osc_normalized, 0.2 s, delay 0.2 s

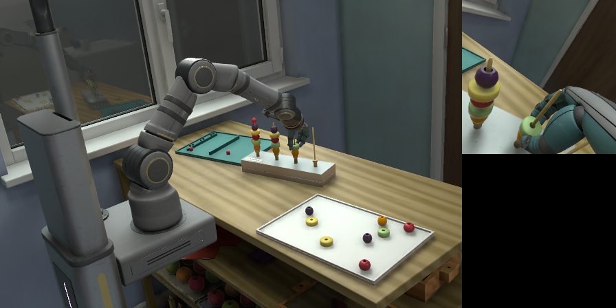R 613 47 112, -1 31 -95, 100 9 2, 26, tips 13 19 104, 20 58 105, 5 56 105. Base. Camera -477 -1148 746, 53 76 -37, 79 -61 -12

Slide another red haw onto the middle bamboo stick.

[-0.002, -0.008, 0.224, 0.001, 0.000, -0.028, -0.12, 0.000, 0.000, 0.000, 0.000, 0.012, 0.000, 0.000, 0.012, 0.000, 0.000, 0.000, 0.000]
